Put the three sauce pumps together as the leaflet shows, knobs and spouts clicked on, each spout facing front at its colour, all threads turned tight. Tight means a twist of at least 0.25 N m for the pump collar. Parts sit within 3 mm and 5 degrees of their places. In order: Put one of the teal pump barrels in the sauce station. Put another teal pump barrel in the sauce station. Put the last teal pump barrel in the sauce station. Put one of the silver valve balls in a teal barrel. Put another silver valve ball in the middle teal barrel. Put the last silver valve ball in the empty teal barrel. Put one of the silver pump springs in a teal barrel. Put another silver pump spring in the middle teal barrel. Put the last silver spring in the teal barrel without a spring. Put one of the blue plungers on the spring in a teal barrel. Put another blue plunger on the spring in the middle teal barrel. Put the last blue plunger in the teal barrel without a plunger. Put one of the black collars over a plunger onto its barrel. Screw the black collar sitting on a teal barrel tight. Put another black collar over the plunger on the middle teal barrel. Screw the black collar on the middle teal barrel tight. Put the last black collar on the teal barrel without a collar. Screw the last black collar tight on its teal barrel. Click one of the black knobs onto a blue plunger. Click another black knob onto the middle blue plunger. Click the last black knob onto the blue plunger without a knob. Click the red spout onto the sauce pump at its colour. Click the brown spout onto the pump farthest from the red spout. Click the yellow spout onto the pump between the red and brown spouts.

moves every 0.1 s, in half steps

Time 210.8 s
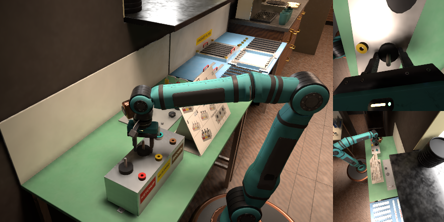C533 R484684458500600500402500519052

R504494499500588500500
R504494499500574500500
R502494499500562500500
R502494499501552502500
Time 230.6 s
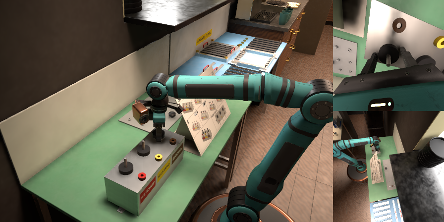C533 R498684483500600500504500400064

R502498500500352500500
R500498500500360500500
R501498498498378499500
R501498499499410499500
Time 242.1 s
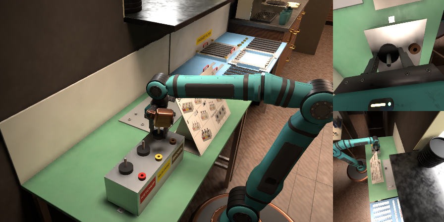C533 R498684483500600500588500453052

R502498499500608500500
R502498499500630500500
R501498499500642500500
R501498498500646500500
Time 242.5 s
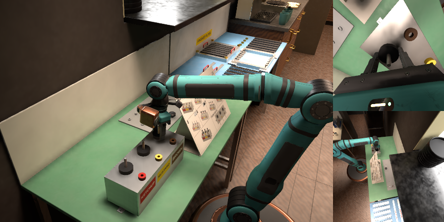C533 R498684483500600500541500409052

R500498500500648500500
R500498500500648500500
R500498500500650500500
R500498500500650500500
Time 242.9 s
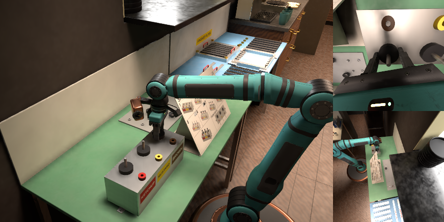C533 R498684483500600500460500408052

R501498502500650500500
R501498502501648502500
R502498501502648501500
R502498501502638501500
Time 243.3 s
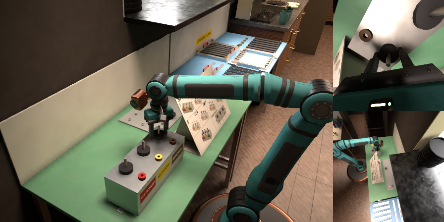C533 R498684482500600499405500468052

R502498501502620501500
R502496502502590500500
R502496502502554500500
hold
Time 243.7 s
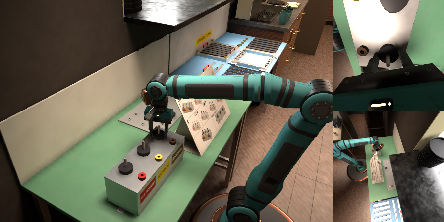C533 R498684482500600499403500524052

hold
hold
hold
R503496501502498499511
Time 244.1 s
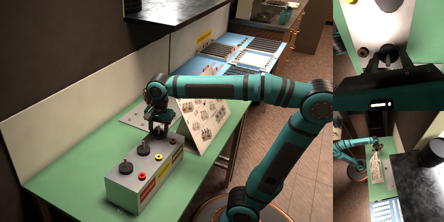C533 R498684482500600500404500527052

hold
hold
R502498499500500500500
R502498499500496500500
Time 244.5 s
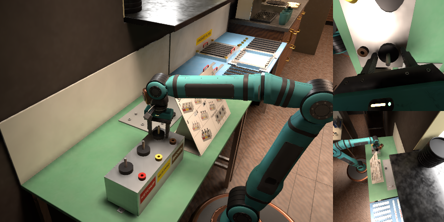C533 R498684483500600500404500527063

R502498499500472500500
R502498499500442500500
R502498500500406500500
R502498500500380500500
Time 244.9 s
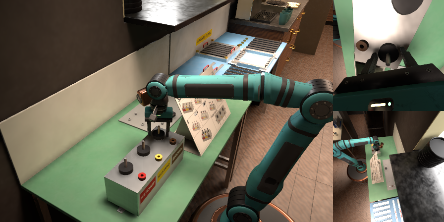C533 R498684483500600500400500493063

R502498500500362500500
R502498498500354500500
R503498499499352502500
R503498499499352502500
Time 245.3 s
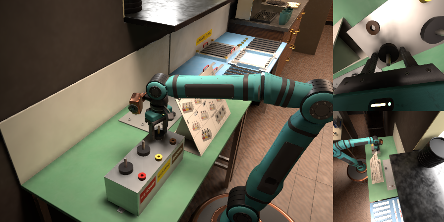C533 R498684483500600500436500423063

R503498500499352501500
R502498499500352500500
R500498500500352500500
R500498500500352500500
